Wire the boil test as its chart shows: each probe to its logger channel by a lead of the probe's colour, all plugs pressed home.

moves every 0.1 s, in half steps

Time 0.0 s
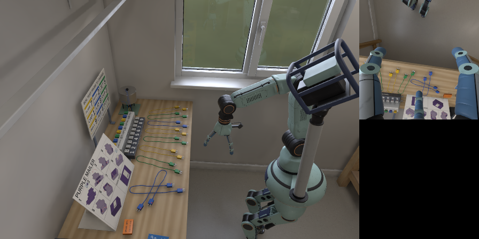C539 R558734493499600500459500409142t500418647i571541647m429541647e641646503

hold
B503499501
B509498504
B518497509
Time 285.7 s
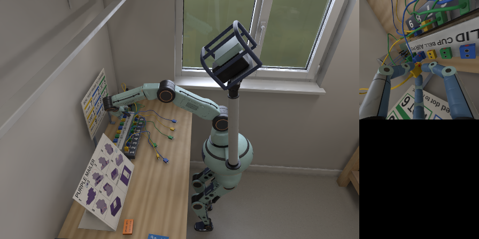C539 R405761593506575565416540462021t500481645i512507643m481510646e485691551

R501518498506500502500
R501526498505498504500m505494497
R501528498506498506500
R501524498506500506500
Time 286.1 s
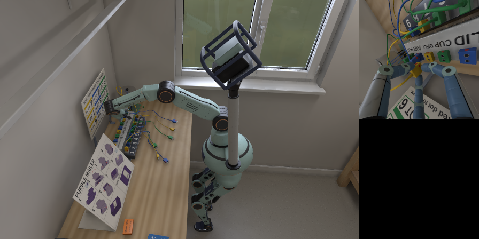C539 R405765593504573568416539463021t500481645i512507643m481511646e485692550

R501522498505500504500
R501516498
R500510500
R500508500
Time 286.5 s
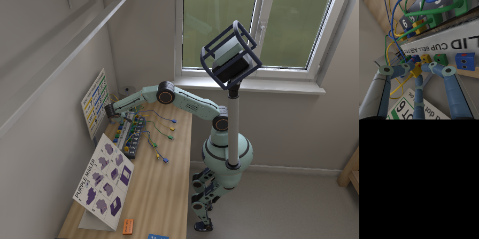C539 R405769593502571570415538464021t500481645i512507643m481511646e484693549

R500508500
R500508500t500504499m506494497
R500508500
R500506500
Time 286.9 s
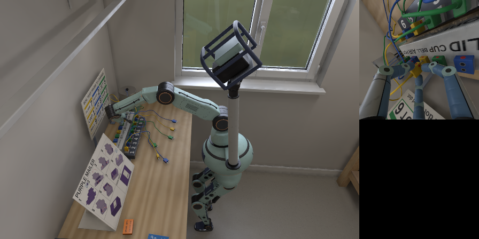C539 R405771593502571570415538464021t500480646i512507643m481510646e484694549

Rt500505498i499499500m507494497
Rt500506498i497498499m509493496
Rt500508497i496497498m510493495
Rt500511495i493496496m514491493
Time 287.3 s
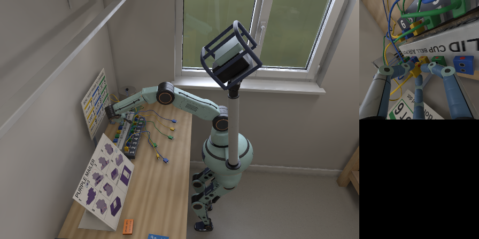C539 R405771593502571570415538464020t500480646i511506643m481510646e484694549

R501508503t500514493i490494493m518488489
R501516503t500515493i490494494m519486488
R499522502m520485488
R499522502i497498499
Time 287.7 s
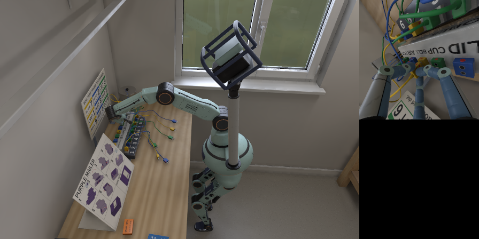C539 R405773593502571570415538464010t500482645i501500637m482512645e483694549

R500524500i499500500
R499526502
R499520502
Rt500515493i499500500m521488489
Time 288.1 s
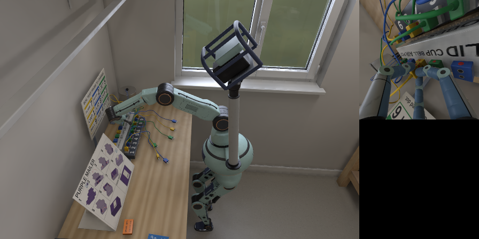C539 R405774593502571571414538465010t500482645i500500637m482510645e483695549

hold
hold
R499510502
R499502502
R499498502
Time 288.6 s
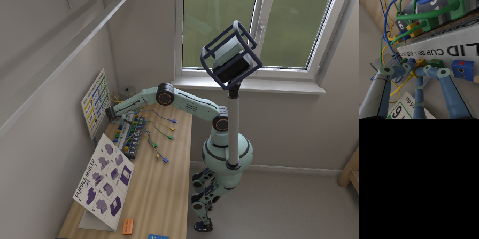C539 R405774593502571571415538465010t500482645i500501638m482511646e483695549

R500496500i498498498
hold
Ri497497497m519485488
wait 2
R500504500t500512495i499500500m517486490
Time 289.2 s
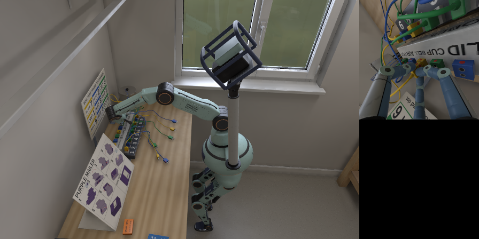C539 R405773593502571570415538464010t500483645i500500637m483512646e483694549

R500508500t500508496i500500501m512489493
Rt500503499i500500501m505496498
Rt500499500i501501500m500501500
Rt500497500i503502500m498502500
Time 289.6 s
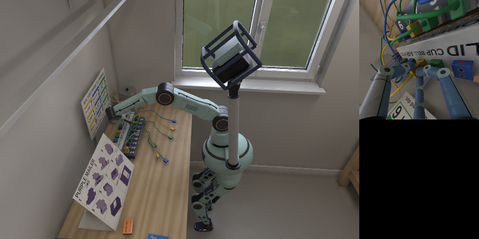C539 R405774593502571570415538464012t500481645i500500637m481513646e483695549

Rt500496500i505503501m496503500
Rt500493500i514508506m494502500
Rt500493501i517510508m495501500
Rt500496501i522512509m498499500
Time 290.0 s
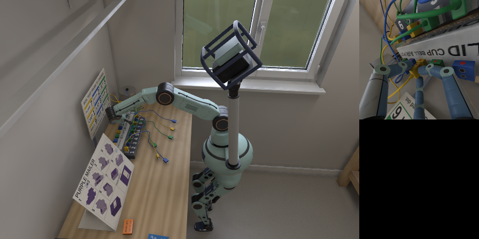C539 R405774593502571570415538464025t500474646i506504639m476515646e483695549

R501504498498500499500t500498501i525514509
R499500497485500499500i528516508
R499494497472500501500i530517508
R500484494463500502500i529517506
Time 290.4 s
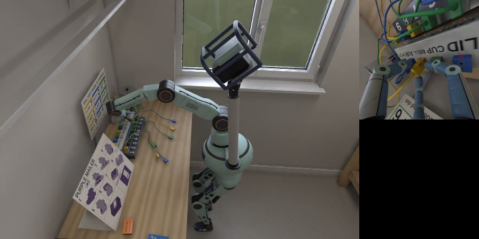C539 R406772593502580559414532459036t500473647i521512645m476514646e485692551

R499478489461500501500i524515504
R498472480474500502500
R498472476t500497500i512508501m497501500
R504456463i493496499
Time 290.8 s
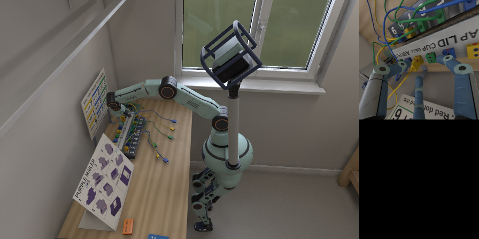C539 R405766588501588547414525455055t500471647i543525649m475514646e487688554

R516440453496498499500i486492498
R544442452489494490500i485491498
R571454455477488481500i490494499
R595472459463480472500i495497499
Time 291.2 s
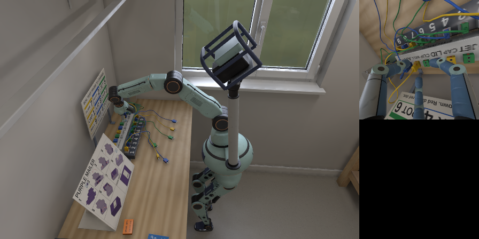C539 R417755577506593536420526446046t500470647i528516647m473515646e495677551

R610488464452474468500
R615500466445474468500
R613510467440476471500
R596536472434480475500
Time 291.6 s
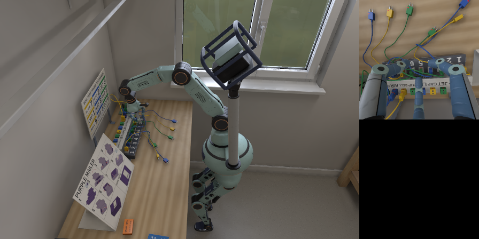C539 R441757569523597501438515423045t500470647i526515646m473515646e506666556

R579564479431484478500
R560592485431490480500
R555608487427496483500
R561602487432502489500
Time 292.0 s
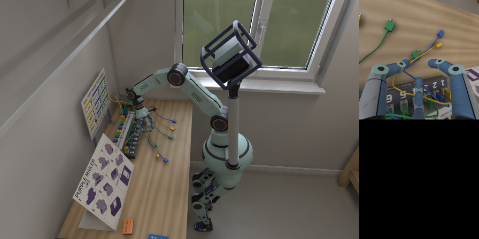C539 R455776564536582456443482420045t500470647i526515646m473515646e500673566

R569584484441506494500
R558560484458506498500
R540536488477504498500
R521516495490502499500
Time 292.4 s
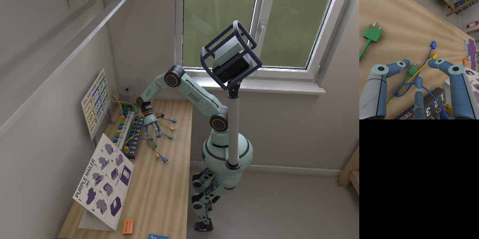C539 R466787561536567435440463429045t500470647i526515646m473515646e496681575

R507506498
hold
R500500500
R498500499t500496500i503502500m497502500
R494508494497496501500
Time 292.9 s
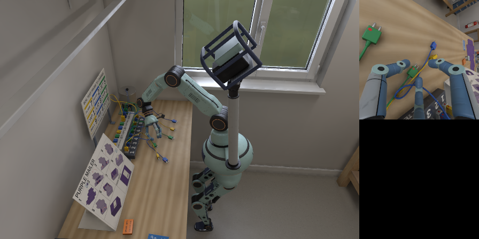C539 R466787561536567435440463429045t500469647i526516646m473515646e496682576

R487516487496492501500t500497500
R483528481493488502500
R482534479493488502500
R489536483495492502500
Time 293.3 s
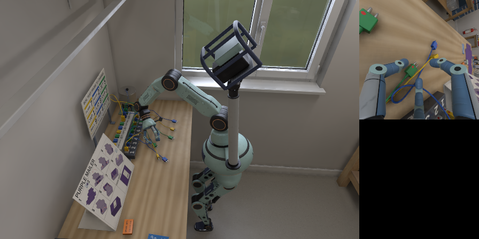C539 R463791558540564435445459427051t500466647i529517646m471517646e491688575

R496530492497496501500
R499522496
R501514498t500506500i495497500m505498500
R497512501t500501500i498499500m502499500
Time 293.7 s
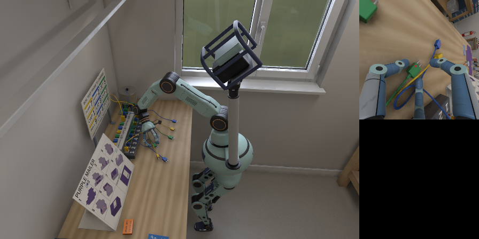C539 R462797556541564435448458426049t500469646i529517646m472517646e489692575

R497514503t500505499i493495498m507496498
Rt500508497i487492495m513492495
Rt500510497i483490493m516489493
R498506499t500508498m513491495
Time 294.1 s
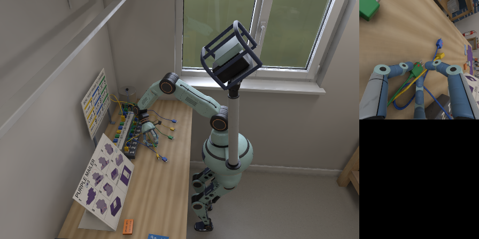C539 R462798557541564435447458426024t500479643i517509643m483512643e488693575

Rt500507499i491495497m509493497
Rm508492497
Rt500507498i497498500m508491496
Rt500508498i497498500m509490496
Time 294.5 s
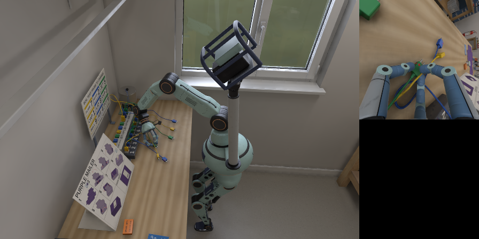C539 R462798557541564435448458426016t500481644i508505640m486513643e488693575

hold
hold
Rt500509497i498499500m509488495
hold
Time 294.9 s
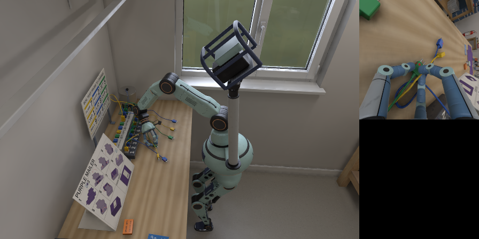C539 R462798557541564435448458426013t500482644i506503640m488514644e488693575

Rt500510496i498499499m510487494
hold
hold
hold
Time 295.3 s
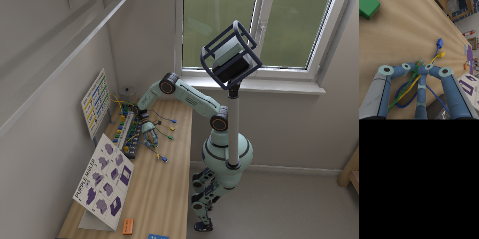C539 R462798557541564435448458426012t500482644i504502639m489515644e488693575

R499498496i499500500m509488494
R500494494t500504499i505503503m504491497
R501492496t500492501i517510506m491499501
R503494499t500486502i523513507m484502502
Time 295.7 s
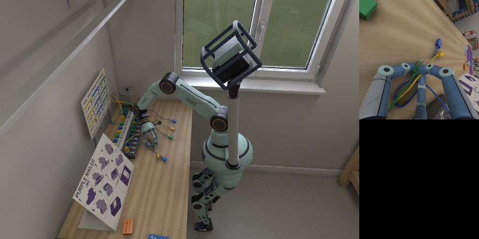C539 R462797556541564435448458426016t500480646i509505642m488514644e489692575

R504494499t500486501m483503502
R502494501t500494501i509505503m490502502
R500488500t500498501i503502501m497500501
R501480496
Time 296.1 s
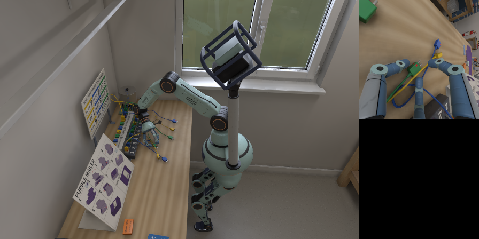C539 R462796556541564435448458426046t500469647i526515647m473516647e489691575

R505474487t500501500
R508474475
R512482458
R514496446
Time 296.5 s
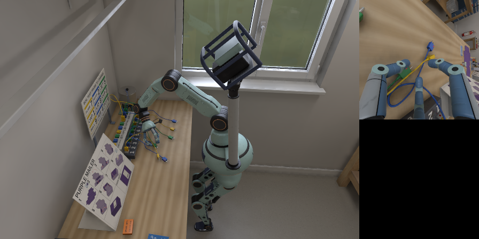C539 R464791550541564435448458426045t500469647i526515647m474515647e492686571

R514506448
R509514461
R505524480
R502528494
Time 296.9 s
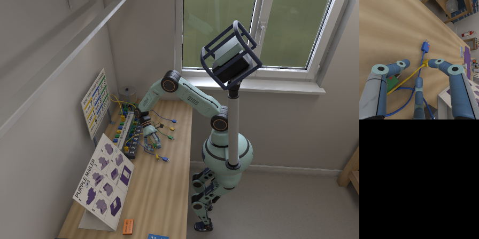C539 R466794542541564435448458426045t500469647i526515647m474515647e491685567

R500526500
R500518500
R505510504
R507508509
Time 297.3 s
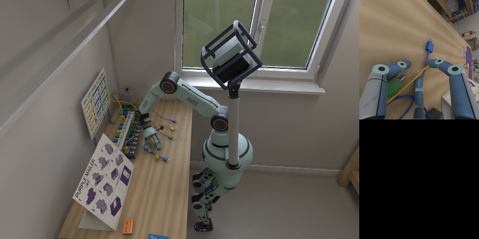C539 R467797542541563435448458426043t500472646i526515647m474515647e489688568

R513504513
R519504517t500493502
R521502520t500492503
R517502519t500491503m499498500
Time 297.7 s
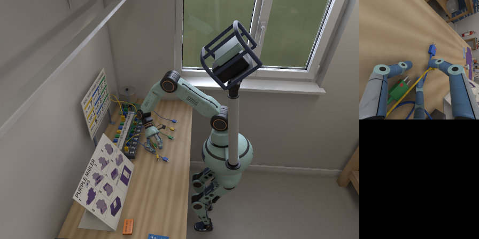C539 R469798545541563434447458426041t500475645i526515647m475516647e491687570

R505504516t500490503
R493504514t500489503
R484504516
R481504519t500488503
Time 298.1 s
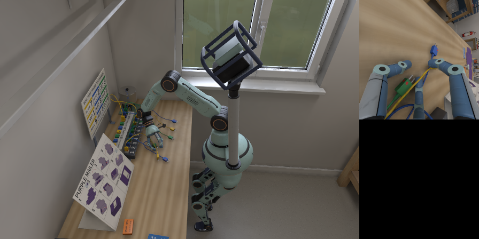C539 R469797548541563435447458426042t500473646i526515647m474514647e491688571

R480506521t500488502
R480506521t500488502m500501500
R480506521t500488502
R480508521t500488503
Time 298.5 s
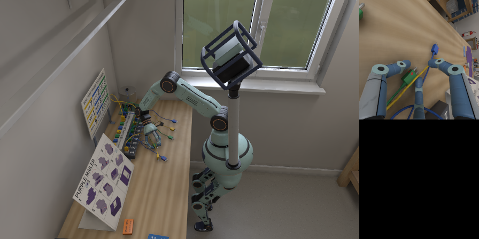C539 R466797552542563435447458426043t500471646i526515647m474515647e489690573

R483508519
R486508516t500488503
R490508509
Rt500487503
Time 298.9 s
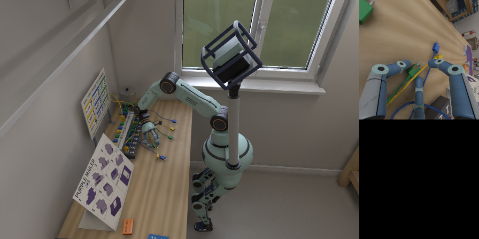C539 R463797555542563435447458426043t500471646i526515647m474515647e489692575

R497508503
Rt500487503
R497506503t500486503
R497498503501502503500
R499488502504504501500
R503472499506506500500
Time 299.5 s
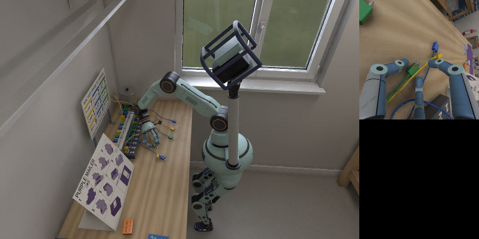C539 R463796555540564435446459426049t500463648i526515647m474515647e490690574

R508462496508508501500t500494501
R521468488506506500500t500507499
R536482481503504499500t500511498
R548492476t500511498
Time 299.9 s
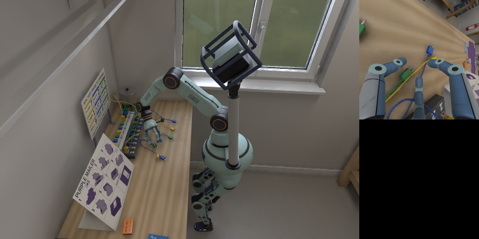C539 R467790553537567436442463427048t500464648i526515647m474515647e495682572

R553498476
R543508481
R528516486
R515524493
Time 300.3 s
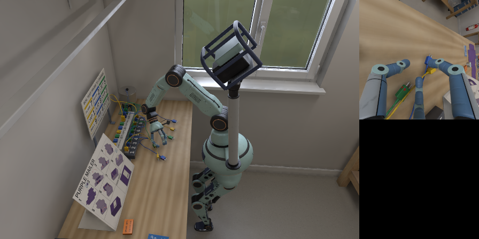C539 R476791548537567436442463428045t500469647i526515647m474515647e497678570

R504528499
R500526500
R498520499
R493510495
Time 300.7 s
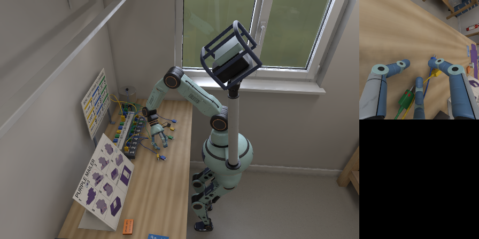C539 R477796548538567436442463428044t500469647i526515647m475516647e495681571

R486504493m499499500
R479502488
R475502487
R473500486
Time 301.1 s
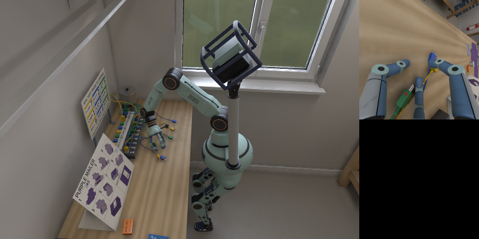C539 R473797546538567436442463427044t500469647i526515647m474515647e493683570

R473500486
R475500487
R477500492
R485500506
